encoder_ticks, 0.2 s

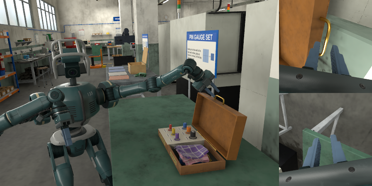R joints 93 48 -67 119 -100 102 -23, 453 -181 204, 43 1 -90, -90 0 -43, 22. L joints 105 39 -71 41 -144 94 -37, 621 562 319, 29 63 -72, 31 64 70, 23. Torso joints 285. Base. Camera 1327 -395 634, -80 54 -26, 57 82 -5
3107,2592,1288,3405,910,3209,1790,22,3246,2494,1242,2511,408,3118,1626,23,285,0,0,2048

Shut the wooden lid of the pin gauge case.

3107,2591,1288,3405,910,3209,1790,22,3249,2485,1239,2491,406,3110,1620,23,285,0,0,2048
